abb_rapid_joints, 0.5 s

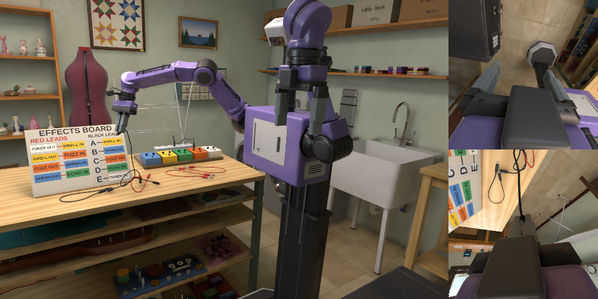R joints 140 -2 -45 76 78 -88 119, 585 -426 1153, 31 24 -92, -60 80 0, 11. L joints 170 -20 -47 93 59 -116 -6, 383 394 1304, 0 0 -100, 0 -100 0, 94. Torso joints 773. Base. Camera 847 855 1413, -50 -82 -26, -86 51 3
T_ROB_R: MoveAbsJ [140.3,-2.3,-44.7,76.1,78.4,-88.0,118.9], vmax, fine, tool0;
T_ROB_R: g_MoveTo 10.7;
T_ROB_L: MoveAbsJ [169.8,-19.8,-46.7,92.9,59.4,-115.6,-6.2], vmax, fine, tool0;
T_ROB_L: g_MoveTo 94.0;
Set_torso [773.0];
Set_base [0.0,0.0,0.0];

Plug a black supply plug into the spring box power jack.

T_ROB_R: MoveAbsJ [146.5,2.8,-42.4,65.3,75.3,-103.3,125.6], vmax, fine, tool0;
T_ROB_R: g_MoveTo 0.0;
T_ROB_L: MoveAbsJ [169.7,-19.8,-46.7,92.9,59.4,-115.5,-6.2], vmax, fine, tool0;
